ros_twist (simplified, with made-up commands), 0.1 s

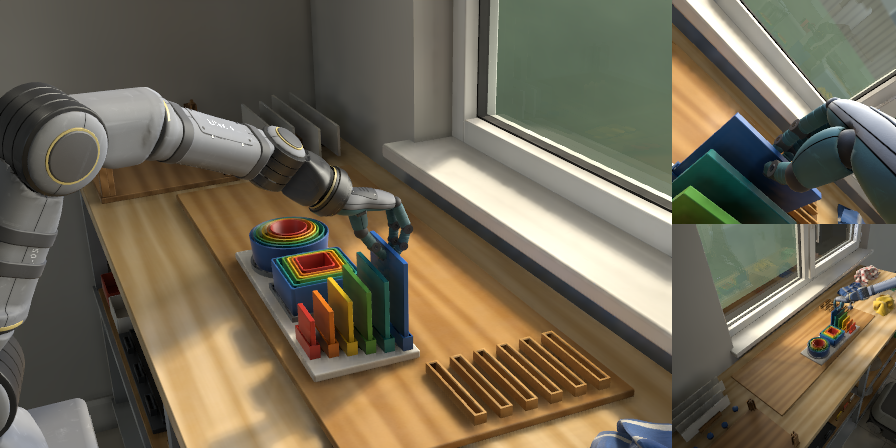R 587 144 147, 26 -2 -97, 97 -5 26, 3, tips 12 31 104, 18 46 105, 4 47 105. Base. Camera 138 -840 651, 33 86 -39, 93 -37 -4

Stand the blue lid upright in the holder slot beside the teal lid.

twist: {linear: {x: 0.003, y: 0.005, z: -0.037}, angular: {x: 0.00, y: 0.00, z: 0.00}}
gripper: {position: 0.000}
thumb: {thumb_x: 0.000, thumb_y: 0.000, thumb_z: 0.000}
index: {index_x: 0.000, index_y: 0.000, index_z: 0.000}
middle: {middle_x: 0.000, middle_y: 0.000, middle_z: 0.000}
cmd_vel: {linear: {x: 0.000, y: 0.000}, angular: {z: 0.00}}
